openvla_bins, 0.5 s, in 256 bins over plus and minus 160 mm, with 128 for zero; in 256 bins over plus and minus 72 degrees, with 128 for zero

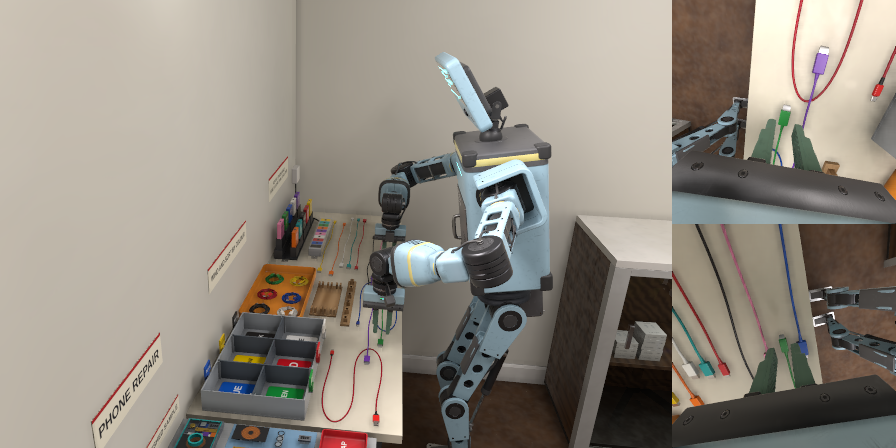R 194 121 2024, -3 93 35, 99 7 -10, 20. L 129 295 1550, -3 94 35, -99 -9 13, 24. Base. Camera 872, 3 -93 -35

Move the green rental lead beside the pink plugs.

127 155 141 128 128 128 47 127 157 137 128 128 128 55 128 128 128
